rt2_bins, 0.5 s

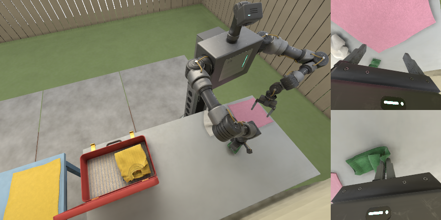R 466 -149 47, 0 -1 -100, 20 -98 1, 5. L 361 186 111, 16 -34 -93, 91 42 0, 104. Base. Camera 626 -744 1146, -51 26 -82, 49 87 -3

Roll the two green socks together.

0 124 140 146 106 124 139 246 128 128 128 128 128 128 14 128 128 128
